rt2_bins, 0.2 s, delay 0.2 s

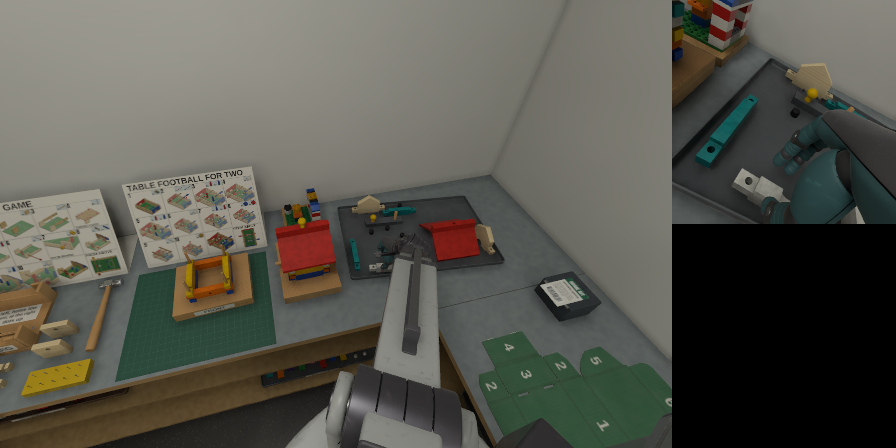R 453 -380 57, 9 15 -98, 85 -53 0, 32, tips 15 24 122, 23 71 123, 6 71 123, -9 31 78, -18 32 70. Base. Head -36 46. Camera 18 123 912, 56 -40 -72, -58 -81 0

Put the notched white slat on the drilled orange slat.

0 128 127 122 128 128 128 209 128 134 128 128 122 128 128 123 128 128 128 128 128 128 128 128 128 128 128 128
